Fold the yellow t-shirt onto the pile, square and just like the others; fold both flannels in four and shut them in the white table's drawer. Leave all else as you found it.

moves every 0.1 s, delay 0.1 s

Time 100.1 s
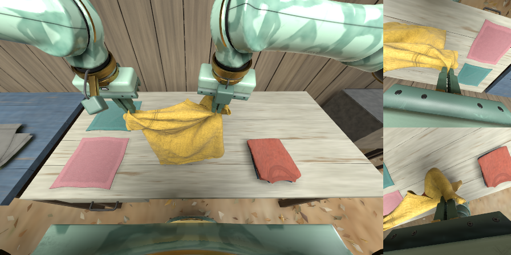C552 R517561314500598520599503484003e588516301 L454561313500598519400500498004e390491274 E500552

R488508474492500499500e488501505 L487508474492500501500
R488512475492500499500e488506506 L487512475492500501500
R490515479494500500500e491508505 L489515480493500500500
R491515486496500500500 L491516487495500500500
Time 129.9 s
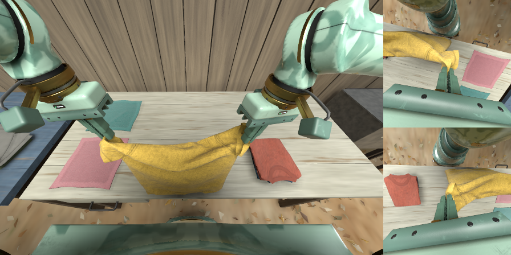C552 R536567295488599496404487473003e613520286 L449562294513599496401512498004e377501264 E500552

R500522528507500499500 L500522528507500502500e505507515
R500523528507500499500 L500524528507500501500
R500523530507500499500 L500524529507500501500
R500523529507500499500 L500524529507500501500
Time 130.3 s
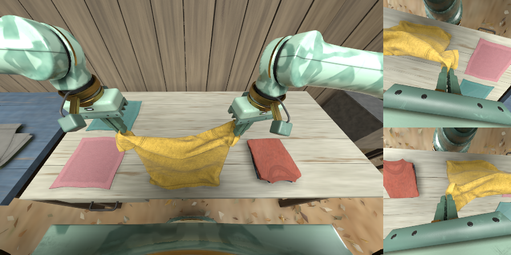C552 R536577308490599505404492472003e611528289 L449572307510599506400510499004e379504271 E500552

R500523528507501499500 L500524529507500501500
R499522528507501499500 L500525528506500501500
R499523529507500499500 L499525529506500501500
R500523530507500499500 L499525529507500501500
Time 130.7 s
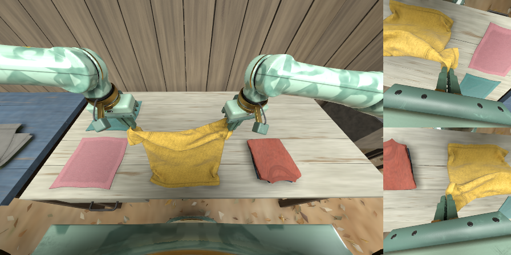C552 R536588322492599515404497472003e608538292 L448584321507599515400507500004e383511279 E500552

R500522530507500499500 L500525530507500501500
R500521530507501499500 L500524530507500501500
R500521531507501499500 L500523531507500501500
R499521532508500499500 L500523532508500501500
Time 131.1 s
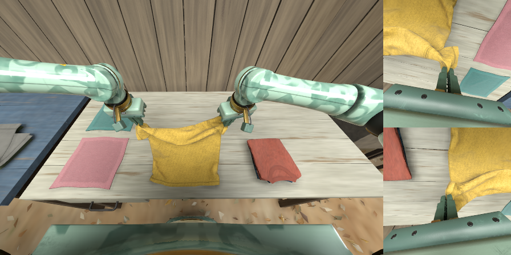C552 R536598335494597524404501473003e605545293 L448595334505597524400505500004e387517286 E500552

R499520532508500499500 L500523532508499501500
R499519533508501499500 L500522533507499501500e512514513
R500518534508501499500 L500521533507500501500e514512513
R500519534508500499500 L500521534508500501500
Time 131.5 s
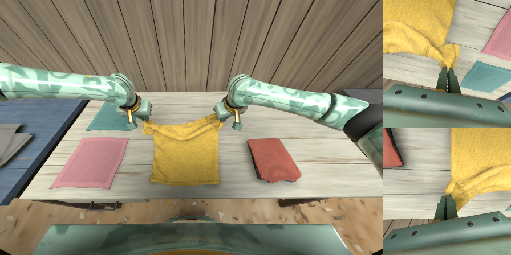C552 R536607349496594534404506473003e600552295 L448605348503594534400503500004e392524291 E500552

R500518534508500499500 L499520534508500501500
R499517535508501499500 L499520535508499501500
R499517536509501499500 L500520535508499501500
R499517536509501499500 L500520536508500501500
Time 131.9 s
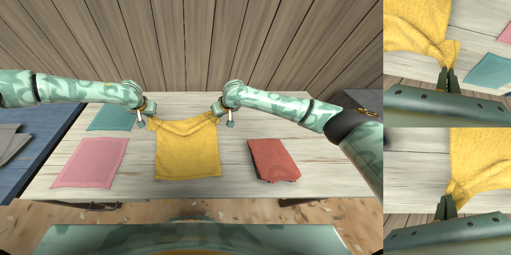C552 R536614362498591542404509474003e595556296 L447613361501591542400502499004e397530295 E500552

R500515534508501499500 L500518534508500501500
R500508521 L500510521
R500502507503500500500
hold
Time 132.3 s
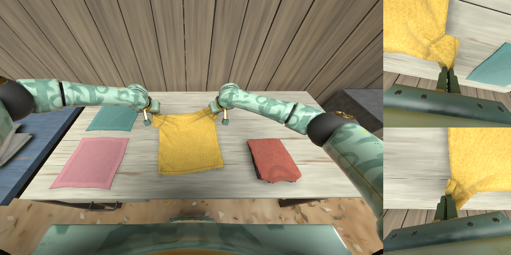C552 R536619373499587549404513476003e588560297 L447619372500587549400500499004e403537298 E500552

L499499499501500500500
hold
hold
R500499500
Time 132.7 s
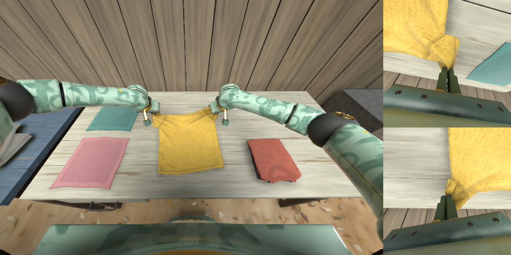C552 R536619373499587550404513476003e588560297 L447619372500587550400500499004e403537299 E500552

hold
L500499500
hold
R501492498 L500492502
R502483496 L500483504
R502487493
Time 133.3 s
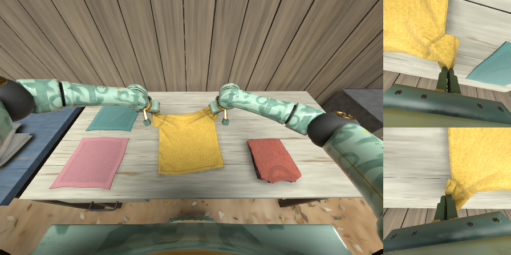C552 R536618373499587550404513476003e589560297 L447618372500587550400500499004e403537299 E500552

R502500491499500500500 L500500498
R502513490498500499500 L499513494498500500500
R501520488497500499500 L499520492e503506501
R501523486497500500500 L499523490497500500500e503508501
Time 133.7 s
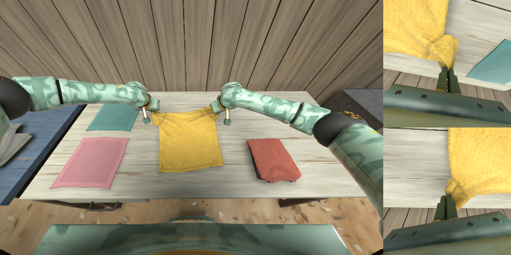C552 R537619369499587548404513476003e591561296 L447619372500587549400500499004e403537299 E500552

R501524485497500500500 L499523489497500500500
R502523485497502501500 L499522488496499500500
R501521485496504502500 L499521488496498499500
R502521484495507503500 L499521487496496498500
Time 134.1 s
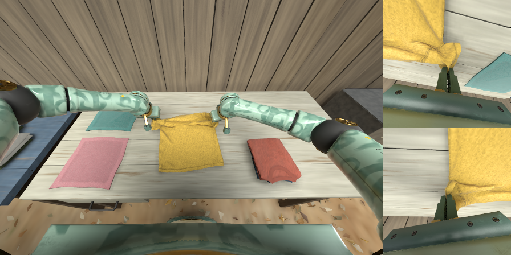C552 R537628363499590544403511477003e592565294 L446628367499590544400500498004e404542299 E500552

R502521483495510504500 L499521486495495498500
R502521482494512505500 L499521486494494497500
R501521482493514506500 L500521486494492497500
R501514487495511504500 L500514490495494498500
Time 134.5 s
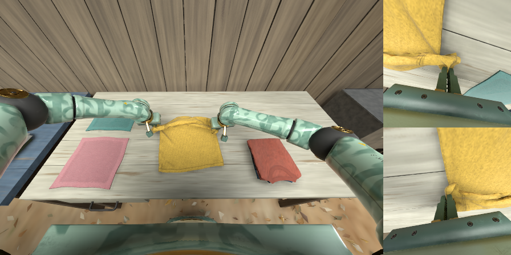C552 R538637357499592538401504489003e592569292 L446637362500592538400503491004e404545298 E500552

R500506494 L500505495
hold
L500500499
hold
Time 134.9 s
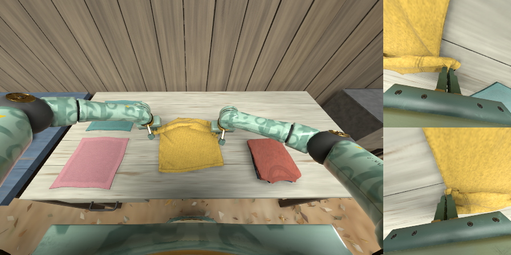C552 R538641354500594534400500498003e592571291 L446641360499594534401505486004e405548298 E500552

hold
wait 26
R500499500 L500499500500500500509
R500498500 L500499500500500500520
R500498501 L500498500
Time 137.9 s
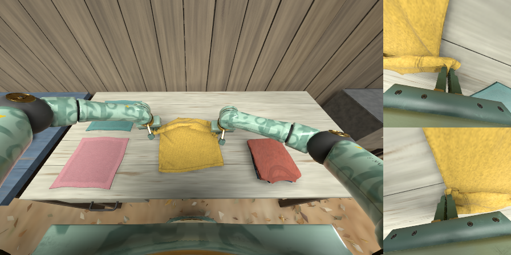C552 R538640354500594534400500498003e592571291 L446641360499594534401505486024e405547298 E500552

R500498502 L500497499500500500506
R500498502 L500496499
R500498502 L500496500
R501497503500500501500 L499495500
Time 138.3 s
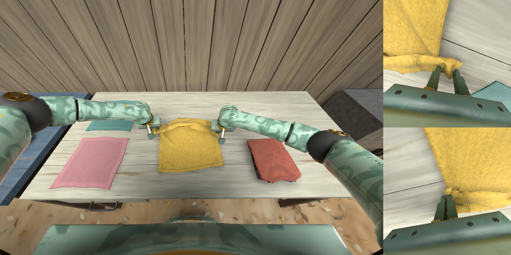C552 R538640355500594534400500498003e591570291 L446639360500594534401505486030e405547298 E500552

R501497504499500503500 L499493499
R502497505498499506500 L498489498498500500500
R503496506496497509500 L497486496496500500500e497487500
R505496505495496512500 L496483495496500500500
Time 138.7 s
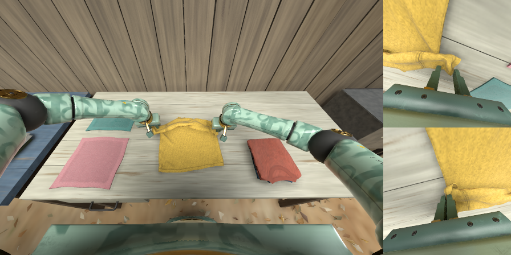C552 R539639357491595531400492496003e593570291 L445635359500595531401504486030e403544298 E500552

R505496506494496514500 L495481495495500500500
R505497505494496514500 L495482493494500500500
R506496506495497514500 L494483493494500500500
R506496504496497514500 L493485492495499500500
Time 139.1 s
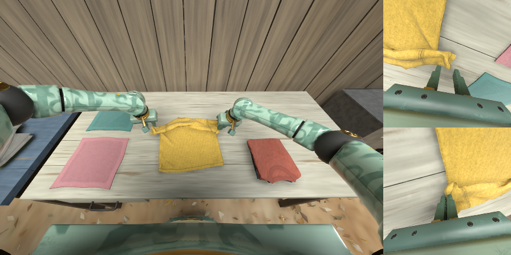C552 R541638359470593521404471492003e596569289 L443628357500597524401504486030e401538297 E500552

R505497503497497513500 L494488489495499500504
R505498503498498512500 L493489484495500500500
R506499502498498511500 L492490477494500500506
R506499501498498511500 L491491472494500500500
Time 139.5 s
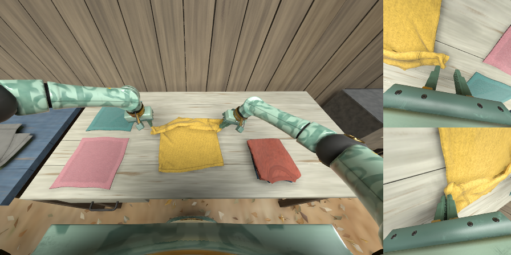C552 R543637360455588517411456491003e596571288 L441624351500598518401503485040e398536296 E500552

R505499500499498510500 L492492469495500501500
R505500500499499508500 L493494470495500501500
R504500500499499505510 L495497473495500500500
R503499500500499502504 L498499478496500500500
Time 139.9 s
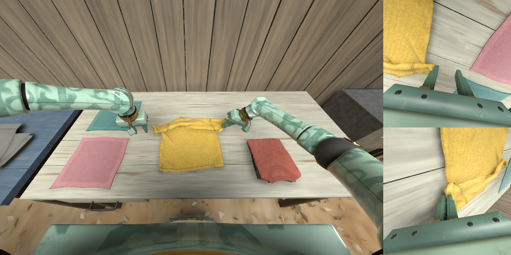C552 R545637361443581514418444489003e596573287 L438621339500599511401501485040e391532291 E500552

R502499500500500500505 L500499482497500500503
R502499500500500500500 L500499484497500500500
R502498499500500500510 L500500485e498496498
R501497499 L500500486498500500500
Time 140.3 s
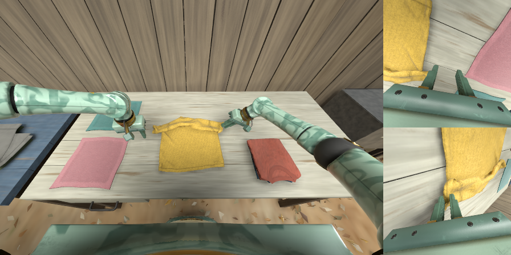C552 R546637361442581514418443489023e596573287 L437620331500600506401501485043e388531289 E500552

R502497500500500500507 L500500486498500500500
R505495500500500499500 L500500485498500500500
R508491499500501497506 L500500484498500500500
R513484498500501493500 L500499483498500500500
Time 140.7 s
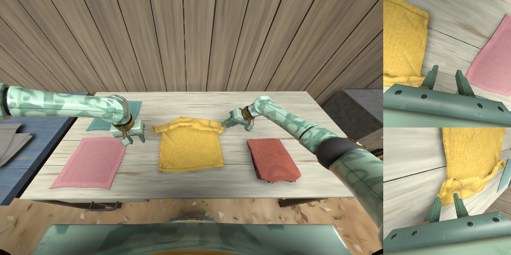C552 R548634361444582514417445489036e598572286 L438621324500600503401501485043e386530287 E500552

R517479497500502490505 L500499483498500500500
R519477496500502488500 L500499484498500500500
R517478495500502487500 L500500485
R513481494500502487500e512480502 L501500488
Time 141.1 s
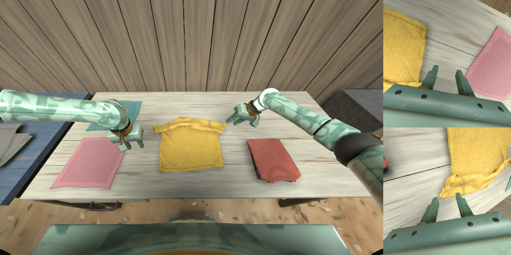C552 R555625360459590516409460492041e606564285 L438621318500600501401500485043e384530285 E500552

R508484493500501489500 L500500491499501500500e497504497
R504486490500499490500 L500499493499503500500e496506496
R503488486499498490500 L500499493500505500500e495507495
R502489481498496490500 L500500493500507500500
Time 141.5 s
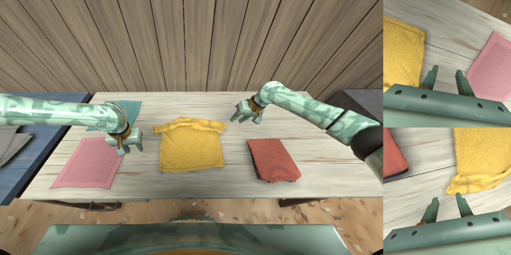C552 R558619355474595516404475492041e609558286 L438620314500600500401500489043e382531283 E500552

R503490477498495490500 L500500494500509500500
R502491474497493490500 L500499495500511500500
R502491471496491490500 L500499495500513500500
R503492468495490491500 L500500496500515500500
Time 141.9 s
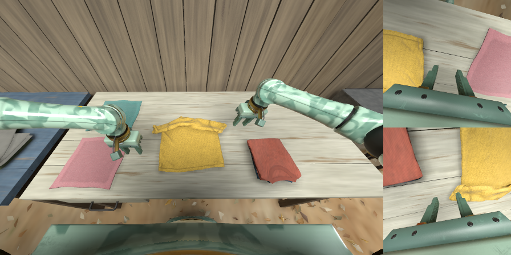C552 R559615346486598511402487485041e612555285 L438620312500600500400500502043e381532282 E500552

R502493465495489491500 L500500496500516500500
R503496462494488492500 L500500497500517500500
R502497463494488493500 L500499498500517500500
R501498476495492495500 L500499499500511500500
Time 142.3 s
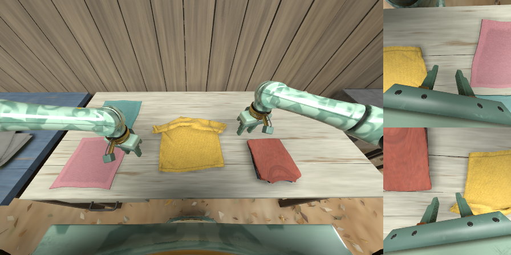C552 R560613330498600502405499467041e616550282 L438620311500600500404500530043e380533281 E500552

R500499491
R500500499499499500500
L500500500500500500500
hold
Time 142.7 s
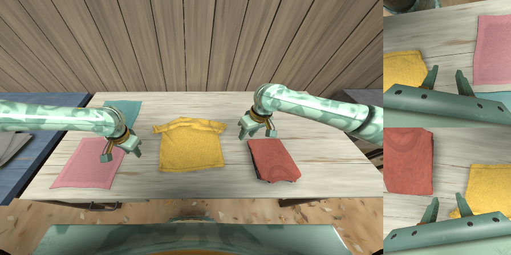C552 R560613328500600500406500465041e616550282 L438620311500600500406500533043e380533281 E500552

R497501497500501500497 L504501499500499500496
R482508489500506500500 L519506496500494500500
R467517481500511500496 L535512493500489500496
R461521478500513500500 L542515492500487500500
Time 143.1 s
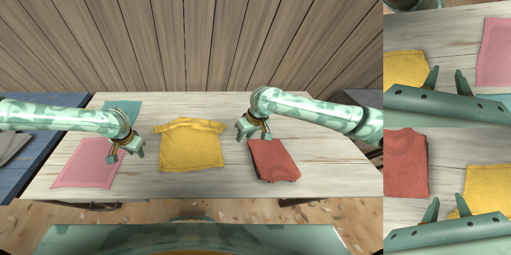C552 R555615325500600500405500470035e615551283 L443622310500600500404500527035e383533284 E500552

R461520478499513500500 L541514493500487499497
R465518479499512500500 L538514493500488499500
R468518481500510501496 L534513493500490499500
R473518484500509501500 L530513493500491499500
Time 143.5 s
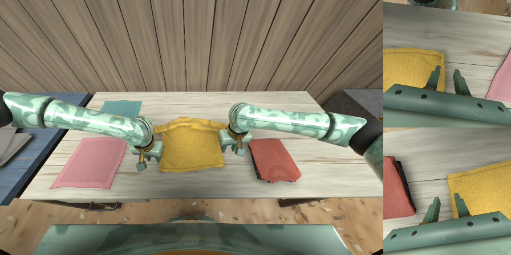C552 R538625315500600500401500490031e604558290 L462630307500600500400500508032e399540297 E500552

R478516487500507500500 L524512495501493500500
R484515491500505500500 L517512497501495500500
R490515494500503501500 L510511498500497499497
R495514497 L505510498500498499497
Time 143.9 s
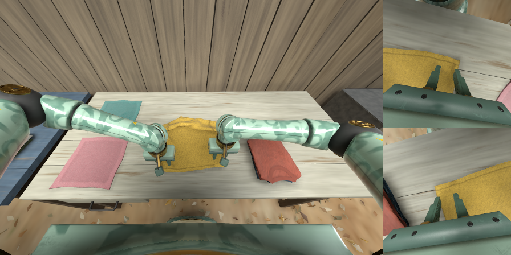C552 R531631311500600500400500498031e599562291 L469634306500600500400500500032e406543300 E500552

R498513498500501500500 L502510499
R500512499 L500510500e504504501
R500512499 L499510500
R500512500 L500509500
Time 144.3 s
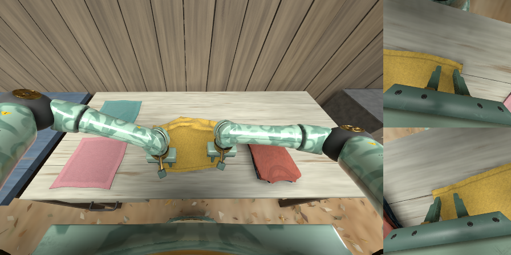C552 R530638311500600500400500499031e597566290 L470639305500600500400500498029e408547300 E500552

R500512500 L500509499
R500511500 L500508499
R500509500 L500507499
R500508500 L500507500
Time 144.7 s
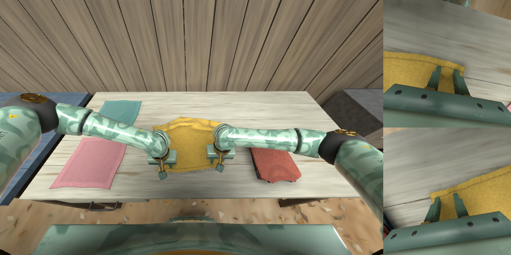C552 R530642311500600499400500499031e596569290 L470643305500600500400500498029e409549300 E500552

R500508499 L500506500
R500505499 L500504500
R500501500501500500497
hold
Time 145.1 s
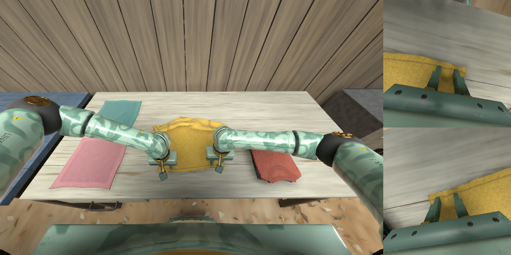C552 R530645311500600500400500499030e596570289 L470645305500600500400500498029e409550300 E500552

hold
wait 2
R500500493 L500501494
R500500485499500501503 L500501488
R500501482 L499501484
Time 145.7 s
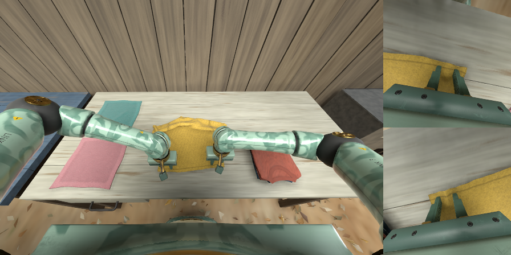C552 R530645310500600500400500499028e596570289 L470645305500600501400500498029e409550300 E500552

R500501482500500500500 L499501484
R500500482500500500497 L499501484
R500500482 L499501485
R500501482 L499501485
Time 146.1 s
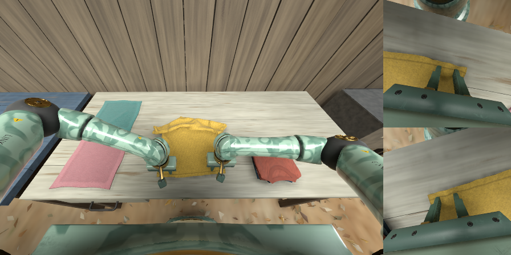C552 R530645302500600500400500499031e598571286 L470645298500600501400500499029e408552299 E500552

R500501482500500500509 L499501484
R500501482 L499501484
R500501482 L499501484
R500501482 L498502485
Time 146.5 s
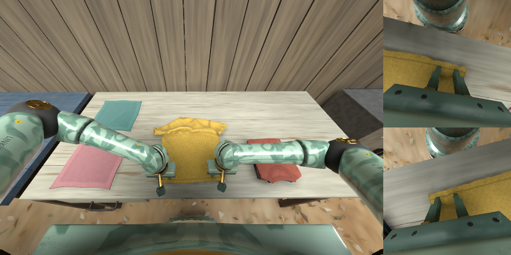C552 R530645295500600500400500499030e599572285 L470645293500600501400500499029e408553298 E500552

R500501482 L498502485
R500501482 L499501485499500499500
R499501483 L499501485
R499501489 L499502490
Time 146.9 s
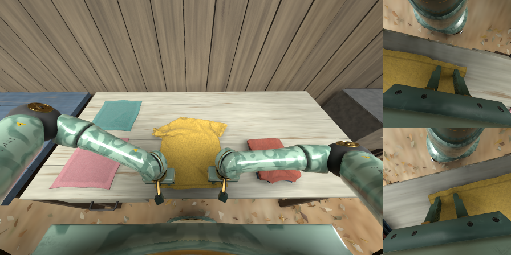C552 R530645287500600500400500499030e600574283 L469645286500600500400500499029e407554297 E500552

R500501495
hold
hold
hold
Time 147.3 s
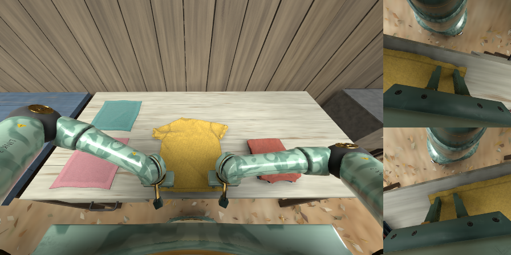C552 R530645285500600500400500499030e600574283 L469645285500600500400500499029e407555297 E500552

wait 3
R500492500 L498493499
R499483500 L497485501
R498479501 L496480504
R498481501 L496481505
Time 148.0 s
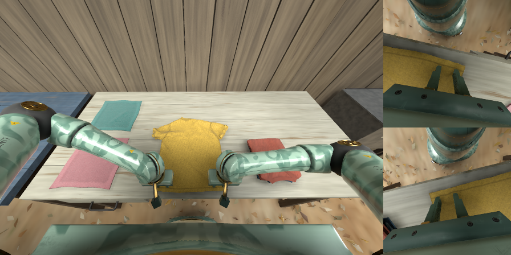C552 R529639285499600500400499499030e600572285 L468640285501600500400501499029e405551298 E500552

R498483501 L495483507
R497485501 L494485508500500501500
R496487500500499499500 L493486510
R495490500500498499500 L492488512
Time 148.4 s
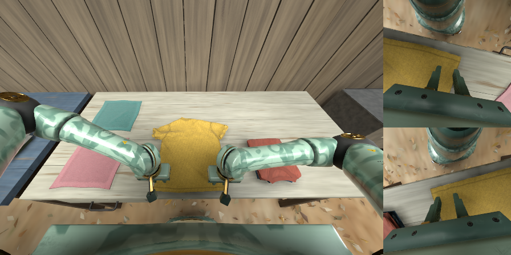C552 R528633286500600500400500498030e599568288 L466633289500600500400500499029e402545297 E500552

R493492500500495500500 L490489517501500500500
R492492501500493500500 L488490523
R490492501500490500500 L486490528502500500500
R488493501500487500500 L485491531
